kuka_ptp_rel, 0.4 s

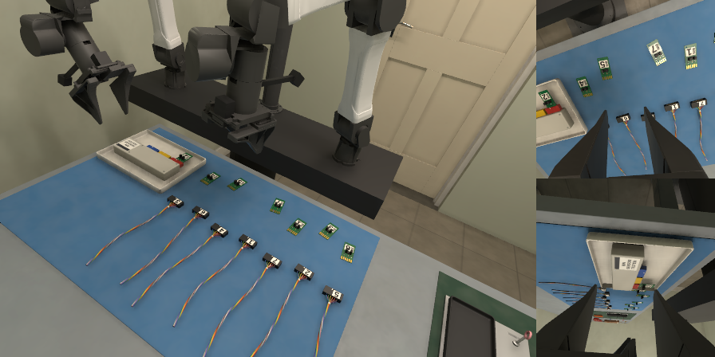R joints 3 11 114 53 49 -86, 366 -206 94, -1 65 -76, -100 0 1, 69. L joints 27 13 94 72 89 14, 316 153 155, 1 -3 -100, 22 98 -3, 44. Camera 783 410 483, -73 -32 -61, -50 85 16

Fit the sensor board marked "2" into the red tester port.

R: PTP_REL {A1 -1.98, A2 -0.48, A3 -1.91, A4 4.30, A5 0.00, A6 -2.66}
L: GRIP(43.7)
